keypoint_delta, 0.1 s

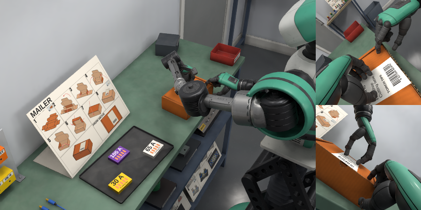R 238 1108 1402, -59 74 32, -65 -67 36, 29, tips 15 17 125, 15 79 126, 7 43 74, -10 40 66, -21 39 59. L 122 1079 1389, 0 100 1, -60 0 -80, 35, tips 14 -22 124, 21 -72 126, 4 -71 125, -12 -73 122, -27 -75 109. Base. Camera 2043, 0 65 76, 100 1 0

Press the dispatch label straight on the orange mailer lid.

R498504502500498500505505497t500500500i501492499m500500500r500500500l500500500 L491505505498500494503501502t499501500i499500499m500498501l500500500 B500500500
